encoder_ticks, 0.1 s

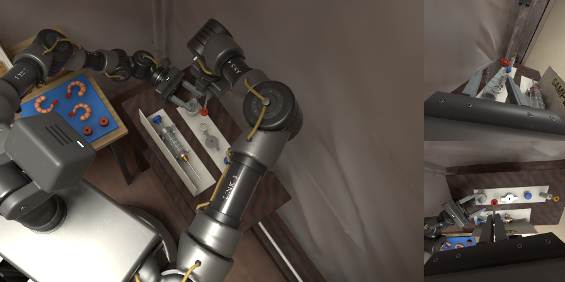R joints 107 -1 -113 78 -70 21 1, 560 -24 238, 0 0 -100, -20 -98 0, 5. L joints 60 23 -110 58 23 50 -109, 580 30 91, 1 -99 -10, -100 -1 0, 52. Torso joints 743. Base. Camera 70 -240 1248, 35 12 -93, 55 -83 10
3264,2032,760,2933,1248,2290,2058,5,2732,2311,792,2711,2306,2612,804,52,743,0,0,2048

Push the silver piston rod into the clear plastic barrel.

3311,1996,735,2888,1258,2361,2050,0,2732,2311,792,2711,2306,2612,805,52,742,0,0,2048
